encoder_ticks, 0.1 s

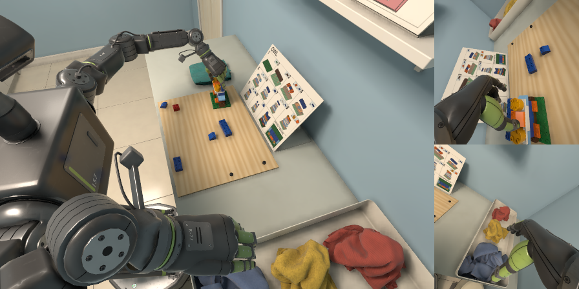R joints 3 124 27 128 -74 64 -128, 370 -261 414, 0 0 -100, 100 0 0, 96, tips 15 -12 123, 21 106 124, 4 106 125, -13 107 122, -28 104 102. L joints 58 74 -60 68 116 -62 -82, 502 511 152, 21 13 -97, -52 86 0, 50, tips 15 -2 125, 15 -91 125, 6 -44 74, -10 -40 66, -21 -39 59. Torso joints 436. Base. Camera 377 -349 820, 7 59 -80, 99 -16 -3
2080,3464,2354,3507,1208,2774,597,96,15,-12,123,21,106,124,4,106,125,-13,107,122,-28,104,102,2708,2893,1366,2818,3364,1340,1120,50,15,-2,125,15,-91,125,6,-44,74,-10,-40,66,-21,-39,59,436,0,0,2048

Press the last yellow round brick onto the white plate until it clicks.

2079,3465,2355,3505,1209,2774,596,96,15,-12,123,21,106,124,4,106,125,-13,107,122,-28,104,102,2746,2870,1344,2776,3394,1301,1122,50,15,-2,125,15,-92,125,6,-44,74,-10,-40,66,-21,-39,59,436,0,0,2048
